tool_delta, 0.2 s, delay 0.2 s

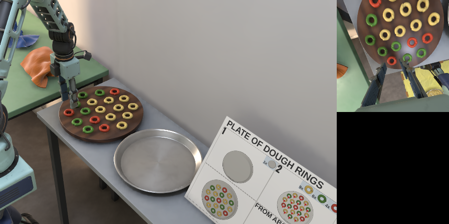R -298 1012 1264, 1 100 0, 68 -1 -73, 46. Base. Camera 1110, 4 64 77, 100 -6 0

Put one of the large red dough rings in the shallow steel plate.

R495495539500500500500 B500500500
